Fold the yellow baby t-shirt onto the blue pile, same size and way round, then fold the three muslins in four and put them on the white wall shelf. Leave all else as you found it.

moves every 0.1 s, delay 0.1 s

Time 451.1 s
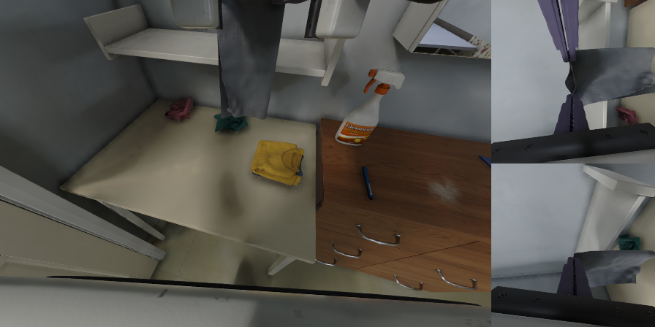C552 R517511352466525591498596473003e611506276 L494510355512528595498596472002e410505291 E503552

R499500500 L499500500 B500500470
B500500481
L498500500 B500500492
R498500500500499500500
hold
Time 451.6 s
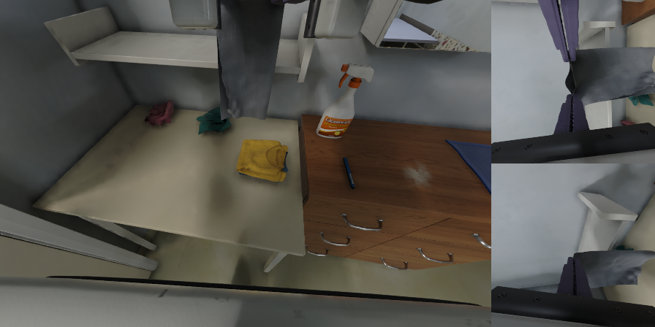C552 R517511352466525591498596473003e612506274 L494510355513528595498596472002e411505293 E503552

hold
hold
hold
hold
hold
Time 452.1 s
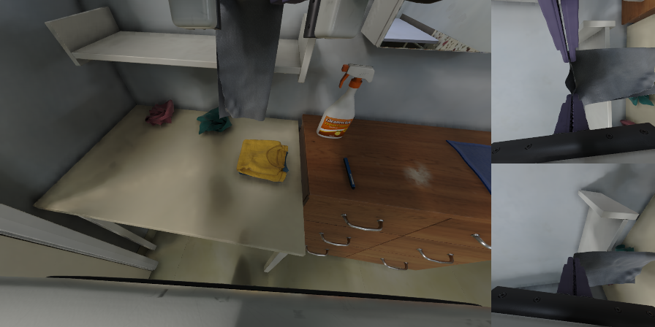C552 R517511352466525591498596473003e612506274 L494510355513528595498596472002e411505293 E503552

hold
hold
E501488
E503462
E507431
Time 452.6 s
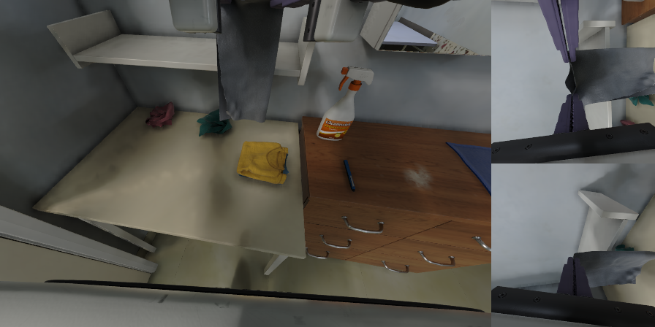C551 R517511352466525591498596473003e612506274 L494510355513528595498596472002e411505293 E503551

E509411
E509410
E507432
hold
hold
